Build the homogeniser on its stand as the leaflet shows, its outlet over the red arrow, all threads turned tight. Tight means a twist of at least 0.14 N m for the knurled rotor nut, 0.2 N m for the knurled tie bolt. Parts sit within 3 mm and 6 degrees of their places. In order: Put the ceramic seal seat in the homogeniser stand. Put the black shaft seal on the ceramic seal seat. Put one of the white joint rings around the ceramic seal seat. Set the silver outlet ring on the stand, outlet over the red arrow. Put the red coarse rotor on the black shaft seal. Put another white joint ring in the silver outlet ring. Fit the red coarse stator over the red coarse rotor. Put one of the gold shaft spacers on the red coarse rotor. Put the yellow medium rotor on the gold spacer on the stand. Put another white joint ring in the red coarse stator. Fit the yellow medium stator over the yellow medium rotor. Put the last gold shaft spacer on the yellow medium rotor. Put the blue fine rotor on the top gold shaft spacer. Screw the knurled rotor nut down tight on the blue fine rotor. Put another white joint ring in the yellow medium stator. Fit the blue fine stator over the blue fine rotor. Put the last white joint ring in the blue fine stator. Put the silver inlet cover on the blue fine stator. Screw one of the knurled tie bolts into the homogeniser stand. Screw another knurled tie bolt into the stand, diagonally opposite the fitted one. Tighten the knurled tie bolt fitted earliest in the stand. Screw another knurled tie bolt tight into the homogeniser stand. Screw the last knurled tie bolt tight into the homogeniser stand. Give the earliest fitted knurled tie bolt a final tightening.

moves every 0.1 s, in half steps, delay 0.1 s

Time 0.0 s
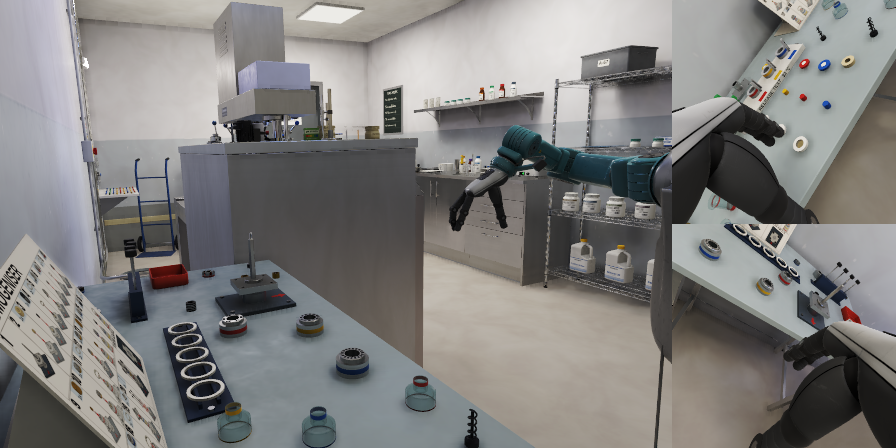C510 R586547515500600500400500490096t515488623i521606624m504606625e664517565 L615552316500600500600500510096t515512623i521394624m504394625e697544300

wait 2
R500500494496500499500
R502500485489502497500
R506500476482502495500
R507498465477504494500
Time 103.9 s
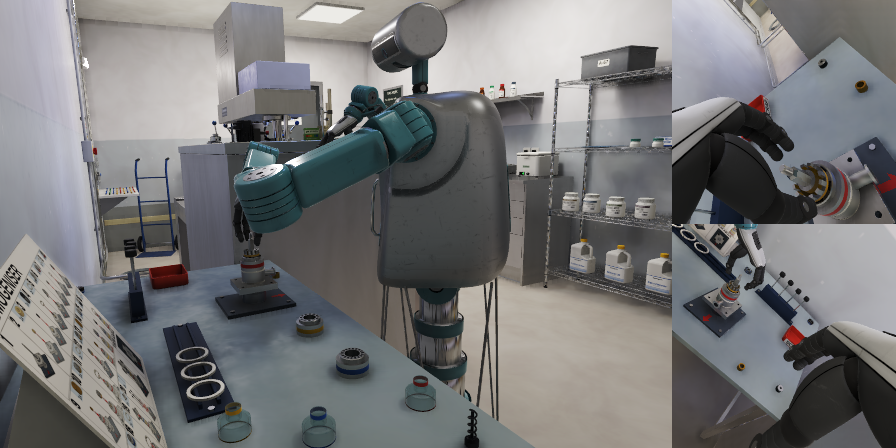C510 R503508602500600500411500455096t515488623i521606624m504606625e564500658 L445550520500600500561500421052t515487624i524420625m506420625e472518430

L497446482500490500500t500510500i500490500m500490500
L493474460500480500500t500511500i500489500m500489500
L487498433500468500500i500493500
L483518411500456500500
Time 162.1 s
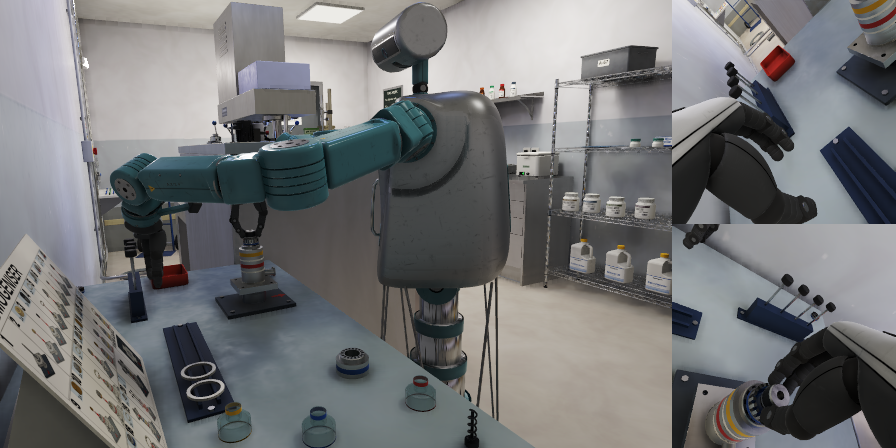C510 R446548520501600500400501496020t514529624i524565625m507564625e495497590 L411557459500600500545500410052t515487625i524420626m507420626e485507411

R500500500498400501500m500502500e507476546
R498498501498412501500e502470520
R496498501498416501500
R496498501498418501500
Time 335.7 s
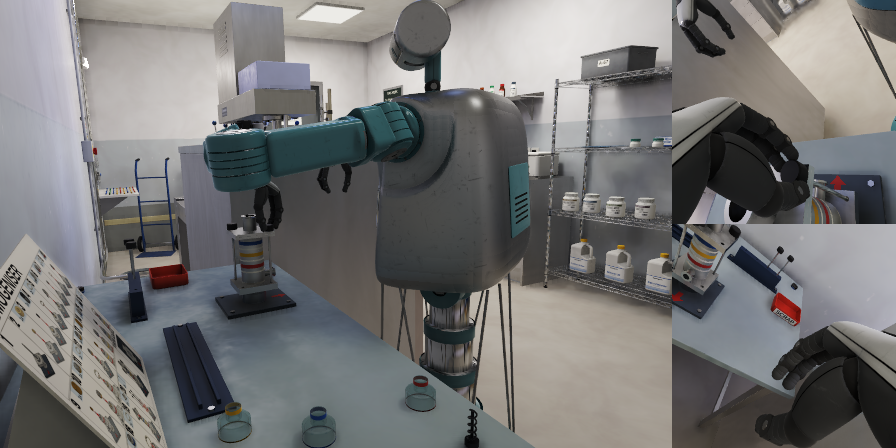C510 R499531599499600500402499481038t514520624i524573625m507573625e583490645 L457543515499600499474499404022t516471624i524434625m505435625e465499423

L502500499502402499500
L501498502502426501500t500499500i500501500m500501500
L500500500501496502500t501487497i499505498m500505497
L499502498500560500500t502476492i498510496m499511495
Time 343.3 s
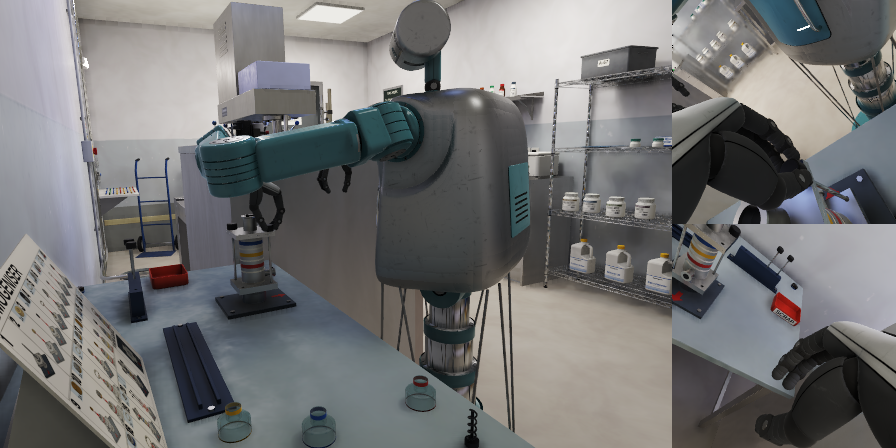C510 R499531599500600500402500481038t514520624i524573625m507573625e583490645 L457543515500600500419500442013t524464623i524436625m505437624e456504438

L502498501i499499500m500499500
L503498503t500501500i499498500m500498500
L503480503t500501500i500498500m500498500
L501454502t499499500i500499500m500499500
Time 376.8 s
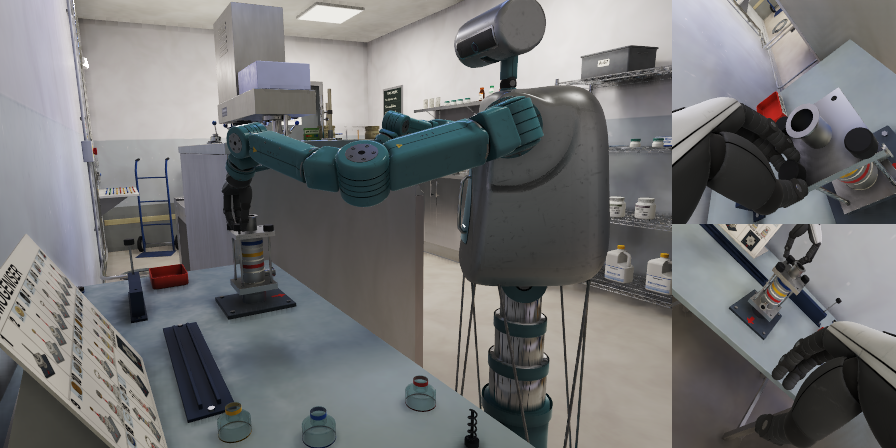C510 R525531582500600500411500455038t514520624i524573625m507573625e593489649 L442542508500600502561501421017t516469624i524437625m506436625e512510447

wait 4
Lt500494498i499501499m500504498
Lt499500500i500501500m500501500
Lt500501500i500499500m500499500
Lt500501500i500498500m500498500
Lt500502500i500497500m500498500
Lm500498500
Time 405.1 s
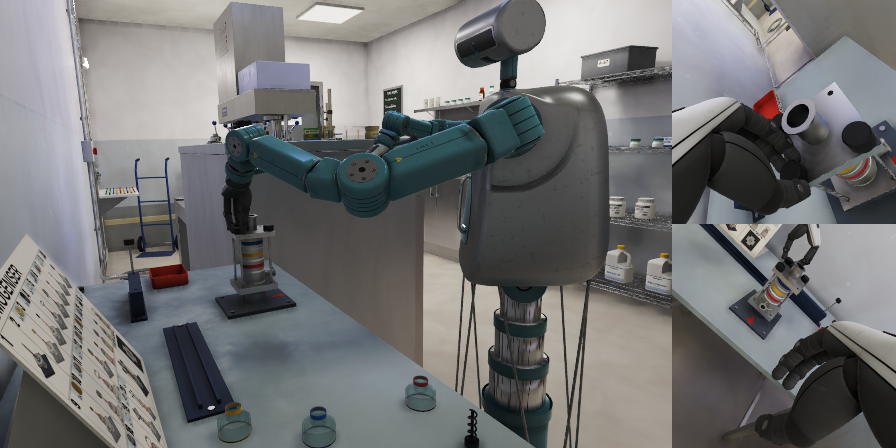C510 R525531582500600500411500455038t514520624i524573625m507573625e593490649 L442543508500600499562500422020t517471624i524436625m506436625e514518453

L500500500500380500500t500502500m500497500
L501498502500376500500
L499500502500374500500i500499500m500500499
L499498502501402502500t499500500m500501500e491488563
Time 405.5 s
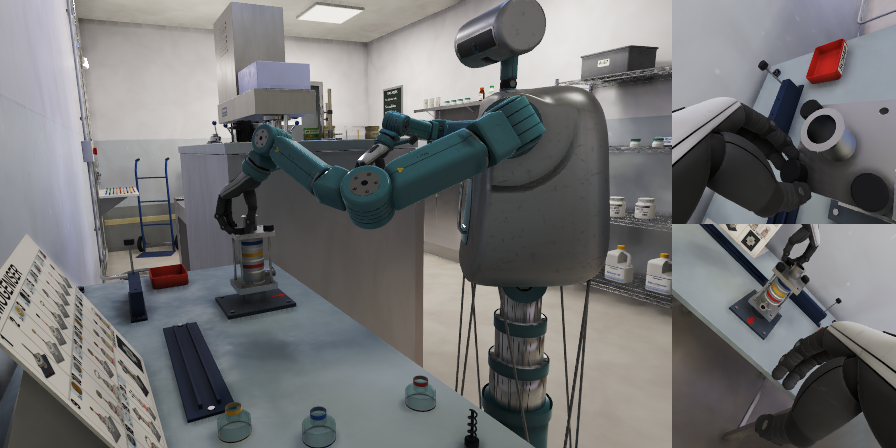C510 R525531582500600500411500455038t514520624i524573625m507573625e593490649 L442543508501600500600499495025t517473624i524434625m506432625e514522461

L501498502499450502500i499499500
L502500499498484501500
hold
hold
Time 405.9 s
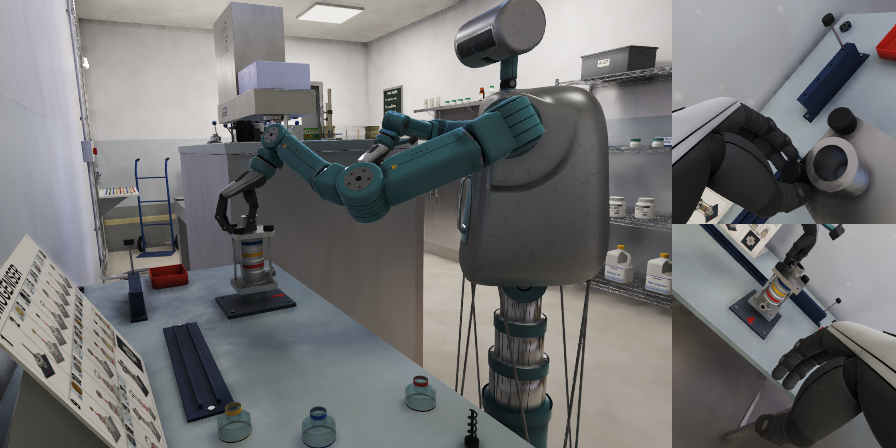C510 R525531582500600500411500455038t514520624i524573625m507573625e593490649 L442543508500600500596500529025t516473624i524433625m506433625e513520465

hold
hold
hold
L498502501
hold
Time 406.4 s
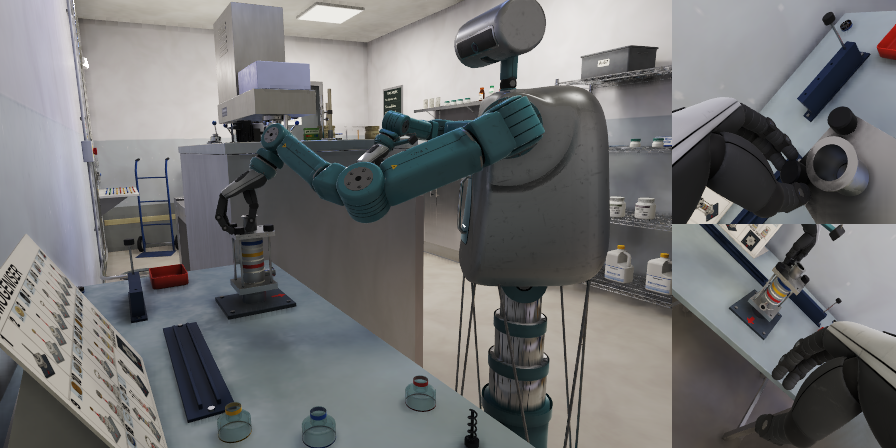C510 R525531582500600500411500455038t514520624i524573625m507573625e593490649 L442543508500600500596500529025t516473624i523433626m506433625e513520465

hold
hold
L500500500500452500500t499495500i500505500m500505500
L500500500500418500500
L501500504500476500500t499500500i500506500m500505500
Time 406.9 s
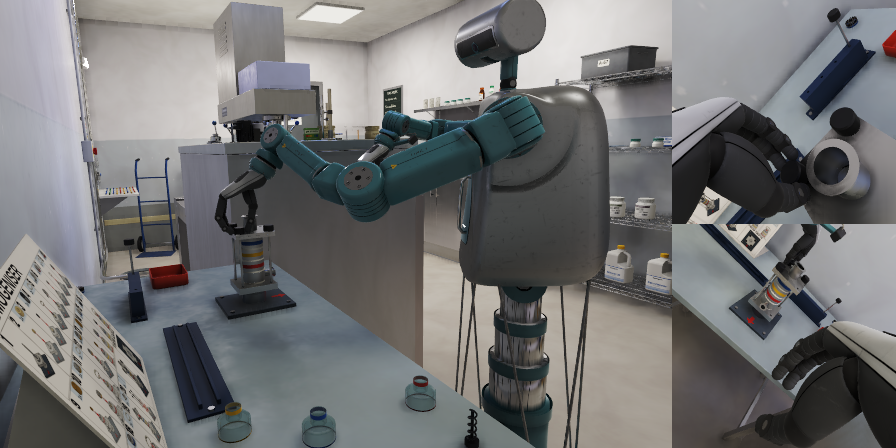C510 R525531582500600500411500455038t514520624i524573625m507573625e593490649 L441543507500600500592500540024t515473625i523434626m506434625e513519468

L501500502500564500500t501495498i500502499m500503498
L501500498500614500500t503483495i499507498m499509496e507524400
L501500498500624500500t503472490i498512496m499514494
L500498500500624500500t502470488i498514495m499515493
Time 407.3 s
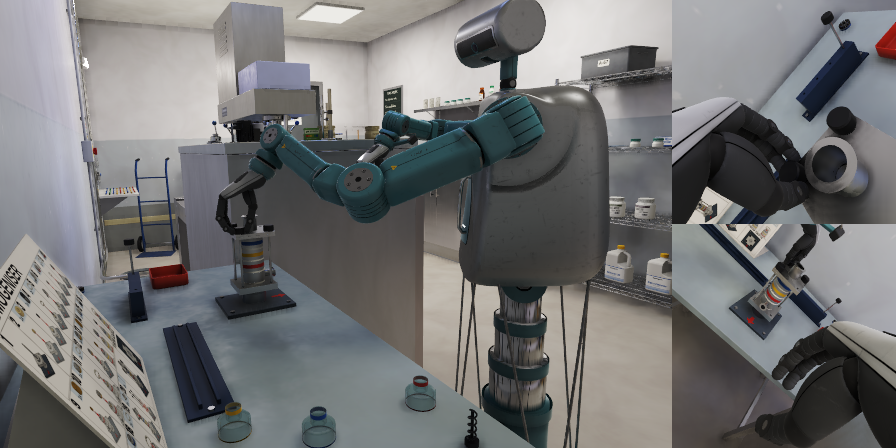C510 R525531582500600500411500455038t514520624i524573625m507573625e593490649 L441544508500600500599500517018t516470624i524437625m506437625e514521463

L500498500502624499500t501478492i498511496m500511495
L499498498502618499500t500493498i499503499m500503499
L498498499502610501500t500501500i500499500m500499500
L498498501502544501500t500502500i500498500m500498500e495492512
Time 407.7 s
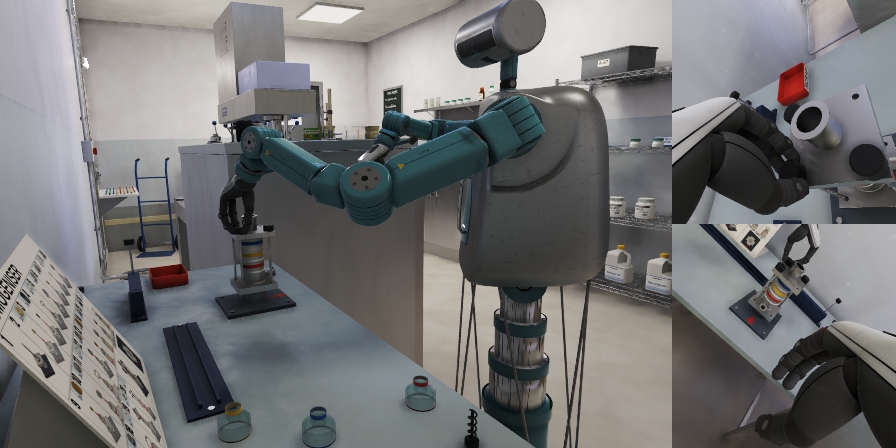C510 R525531582500600500411499455038t514520624i524573625m507573625e593490649 L442544508501600499570499428017t517469624i524437625m506437625e513517453

L500498500500456500500t499502500i500498500m500498500e509526504
L500500500498398499500t499501500i500498500m500498500
L501500502500380500500
L501500502501374502500
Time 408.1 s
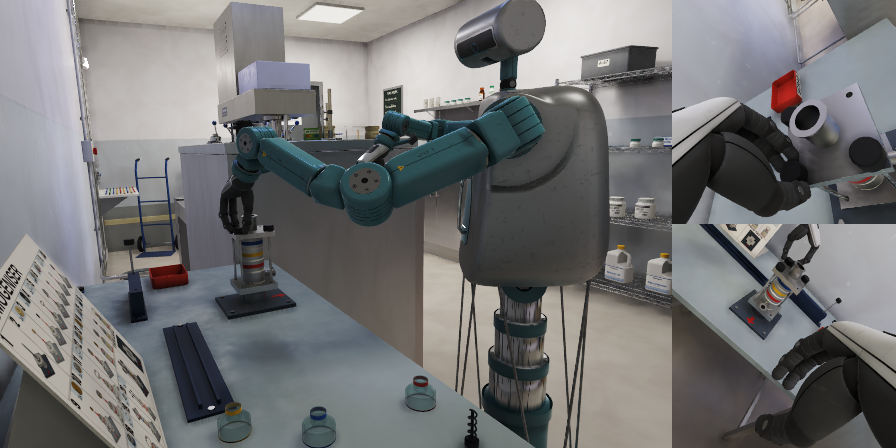C510 R525531582500600500411500455038t514520624i524573625m507573625e593490649 L442543508501600499583499444022t517472624i524435625m506435625e514521454

L501500502501374502500t498499500i500501500m501500500
L499500502498374501500t498495500i500505500m501505500e488478589
L498500501498374501500
L500498500496436501500t500499500i500503500m500501500
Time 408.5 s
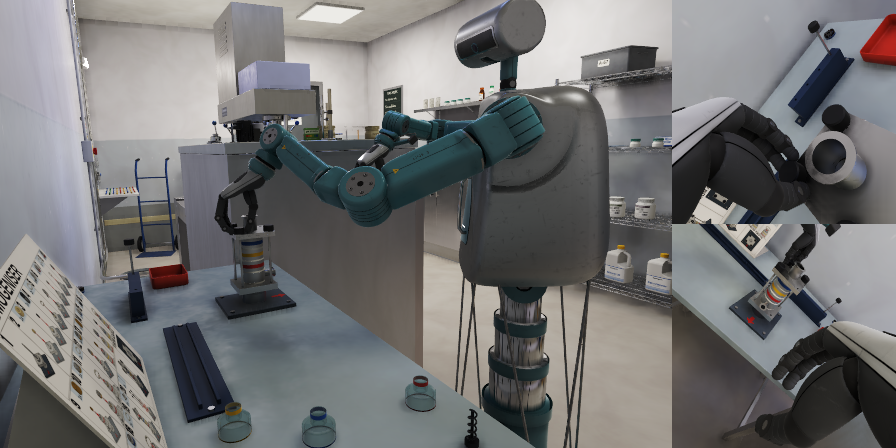C510 R525531582500600500411500455038t514520624i524573625m507573625e593490649 L441544508501600501596499530021t515471624i524436625m506435626e514521466

L502498499496532501500t503487496i499504498m500505497
L501500498498600501500t504477491i498509496m499511494
L501500498500622500500t504473489i498511495m499514493
L499498498500624500500t502472489i498513496e507502415
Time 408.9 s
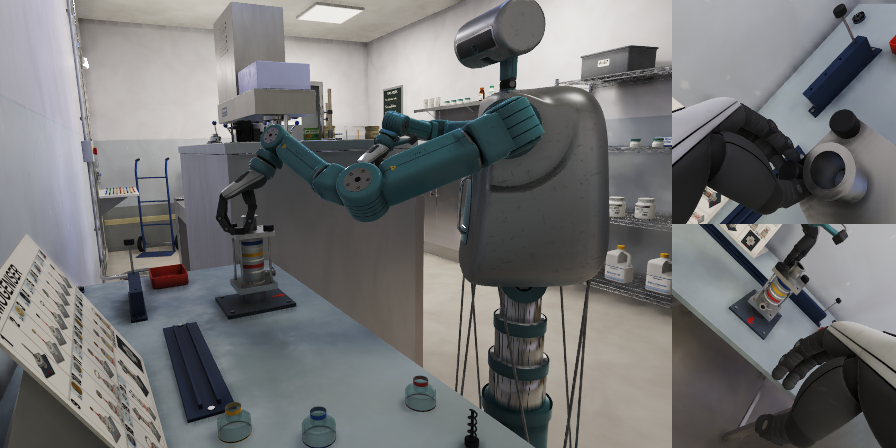C510 R525531582500600500411499455038t514520624i524573625m507573625e593490649 L442544508500600500597500526017t517469624i524438625m506436625e514522466

L499498498500624500500t501474490i498513496
L498498499502622499500t500487496i499506498m500506498
L498498499502618499500t500501500i500499500m501500500
L498498499502574501500m500499500e487462498
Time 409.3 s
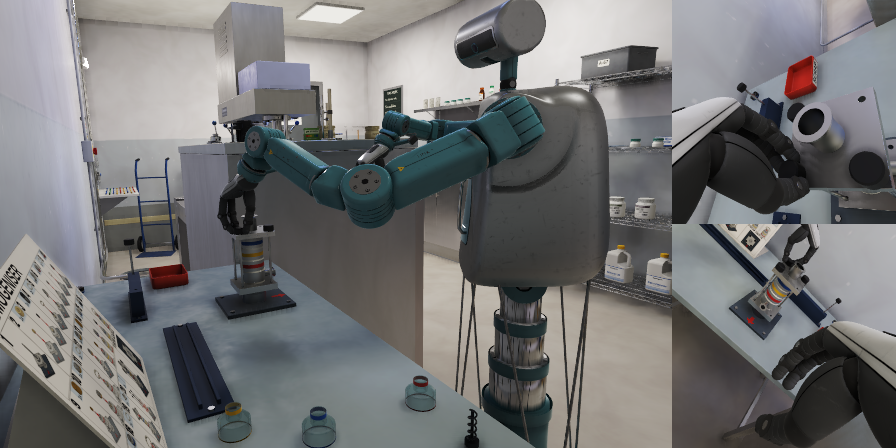C510 R525531582499600500411499455038t514520624i524573625m507573625e593490649 L442544508501600499575499433016t518469624i524438625m506437625e513518453

L498498501502490501500t499501500i500498500m500498500
L499498498500422500500
L500500500500390500500t499499499
L499500502500378500500
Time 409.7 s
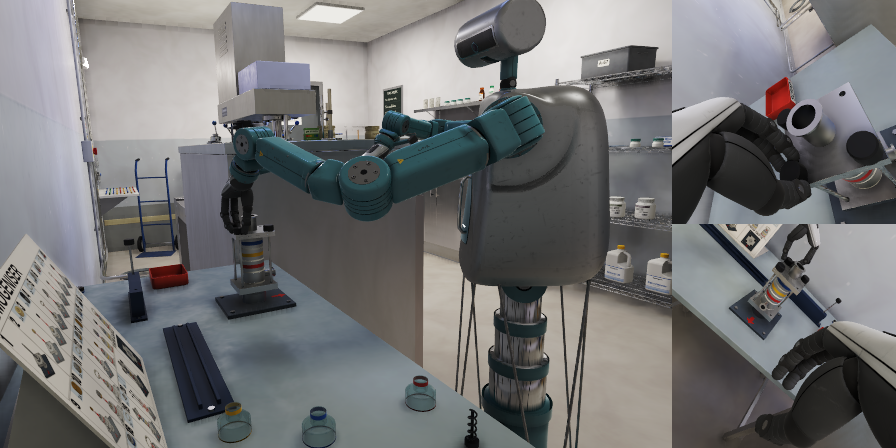C510 R525531582500600500411500455038t514520624i524573625m507573625e593490649 L442543508500600500583500445021t517471624i524435625m506434625e514519451

L499500502500374500500
L499500502500374500500t498501500i500502500m501503500
L499500502500374500500t498502500i500504500m501504500
L501500502498398501500m500504500
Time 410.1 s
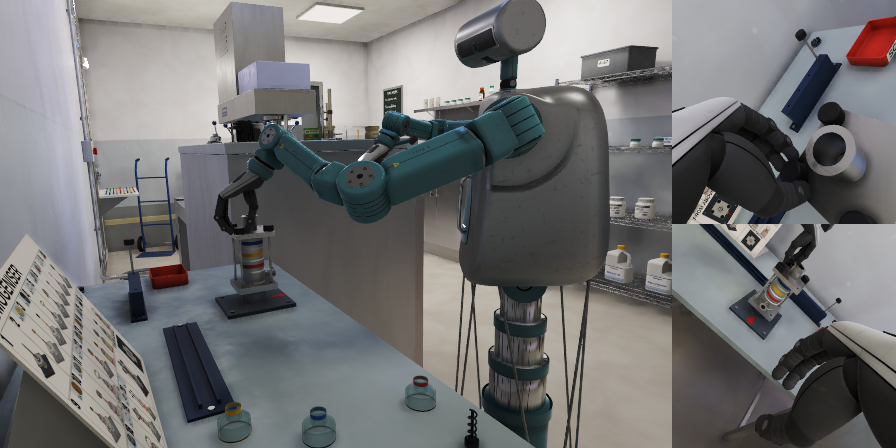C510 R525531582500600500411500455038t514520624i524573625m507573625e593490649 L441543508501600501598499519022t516472624i524435625m506435625e513519462

L502500501498484501500m499500500
L502500499498572501500t501488498i499504499m499506498e504516432
L503502497498616499500t502477493i498509497m500511495
L503500497499624498500t503471489i498513495m500514493
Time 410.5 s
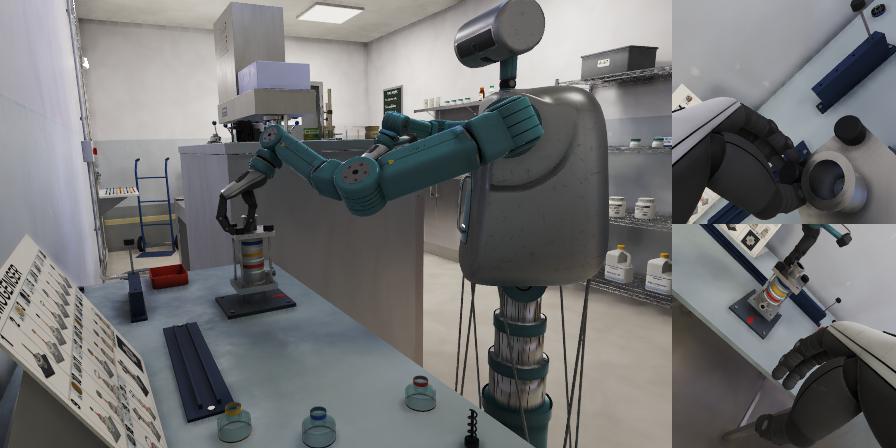C510 R525531582500600500411499455038t514520624i524573625m507573625e593489649 L441543508500600500597500526018t516471624i524439625m506437625e513519461

L501500498499626498500
L499500498500624500500t500481494i498510497m499511496
L499500498502618499500t500495498i499503499m500503499e492472479
L498498499502606499500t500501500i499499500m500499500
